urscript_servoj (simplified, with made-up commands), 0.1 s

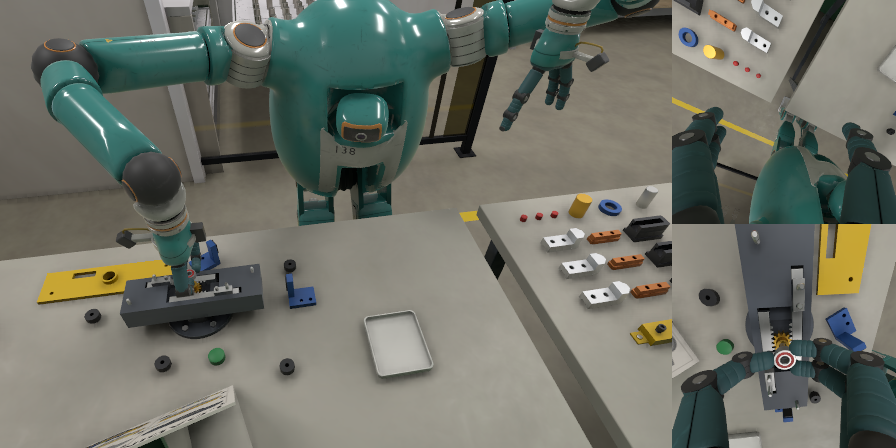R joints 81 89 -72 107 -81 84 36, 416 -379 951, -7 -1 -100, -100 0 7, 13, tips 0 -17 129, 12 13 131, -12 13 131. L joints 110 95 -61 128 -55 102 -2, 300 270 1152, 1 0 -100, 42 -91 1, 126, tips 0 75 145, 12 -74 147, -12 -74 147. Torso joints 471. Base. Camera 918 -227 1548, -70 15 -70, 19 98 2
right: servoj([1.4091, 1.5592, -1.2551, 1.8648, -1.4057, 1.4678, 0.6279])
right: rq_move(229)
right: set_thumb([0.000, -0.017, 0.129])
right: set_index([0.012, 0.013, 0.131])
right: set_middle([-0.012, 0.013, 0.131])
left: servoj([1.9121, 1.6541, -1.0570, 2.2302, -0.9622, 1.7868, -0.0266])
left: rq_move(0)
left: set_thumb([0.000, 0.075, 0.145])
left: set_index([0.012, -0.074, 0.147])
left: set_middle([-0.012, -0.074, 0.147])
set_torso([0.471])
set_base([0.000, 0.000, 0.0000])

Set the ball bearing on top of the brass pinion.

right: servoj([1.4087, 1.5612, -1.2561, 1.8786, -1.4262, 1.4603, 0.6426])
right: rq_move(255)
right: set_thumb([0.000, -0.013, 0.128])
right: set_index([0.012, 0.010, 0.129])
right: set_middle([-0.012, 0.010, 0.129])
